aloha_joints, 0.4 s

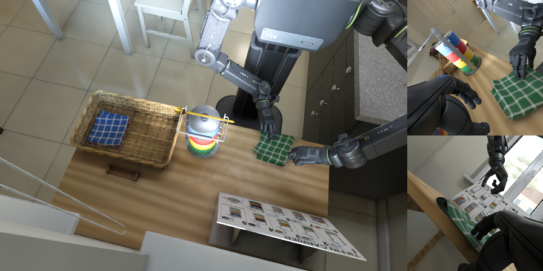R joints -1 18 -83 85 -87 -60 110, 270 54 -7, 60 23 -76, 72 27 64, 47, tips 13 10 104, 20 70 105, 5 70 105, -8 34 55, -18 33 50. L joints 87 50 -123 103 -55 33 108, 419 141 142, 0 -3 -100, 10 99 -3, 29, tips 13 -18 105, 20 -60 106, 6 -60 105, -8 -34 55, -18 -33 50. Torso joints 777. Base. Camera 839 -158 1069, -42 -6 -91, -22 97 4
[1.521, 0.868, -2.139, 1.800, -0.968, 0.577, 1.878, 0.36, 0.013, -0.018, 0.105, 0.020, -0.060, 0.106, 0.006, -0.060, 0.105, -0.008, -0.034, 0.055, -0.018, -0.033, 0.050, -0.026, 0.318, -1.449, 1.488, -1.525, -1.048, 1.913, 0.59, 0.013, 0.010, 0.104, 0.020, 0.070, 0.105, 0.005, 0.070, 0.105, -0.008, 0.034, 0.055, -0.018, 0.033, 0.050, 0.777, 0.000, 0.000, 0.000]

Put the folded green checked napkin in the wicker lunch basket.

[1.521, 0.868, -2.139, 1.800, -0.968, 0.577, 1.878, 0.37, 0.013, -0.018, 0.105, 0.020, -0.060, 0.105, 0.006, -0.060, 0.105, -0.009, -0.034, 0.055, -0.018, -0.033, 0.050, -0.034, 0.313, -1.461, 1.481, -1.560, -1.072, 1.929, 0.43, 0.013, 0.016, 0.104, 0.020, 0.063, 0.105, 0.005, 0.062, 0.105, -0.009, 0.034, 0.055, -0.017, 0.033, 0.050, 0.777, 0.000, 0.000, 0.000]
